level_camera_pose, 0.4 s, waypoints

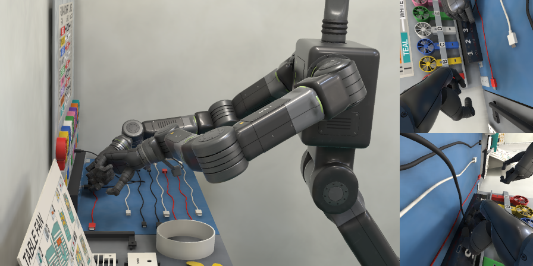R -303 578 1653, -76 64 -12, 19 4 -98, 5, tips 18 33 106, 20 60 108, 6 45 62, -11 43 55, -22 42 50. L -221 501 1401, -51 64 -57, 75 0 -67, 14, tips 17 -26 107, 17 -68 108, 6 -43 74, -10 -40 66, -22 -39 59. Base. Camera 601, 1 23 97, 100 -6 0
R424644663424564488519504402005t500500500i500500500m500500500r500500500l500500500 L445625600449564443575500433014t500500500i500500500m500500500r500500500l500500500 B500500500

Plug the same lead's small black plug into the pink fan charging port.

R423645663424564487518501402000t502522486i503478485l501500500 L445625600449564443575500433015t500501500
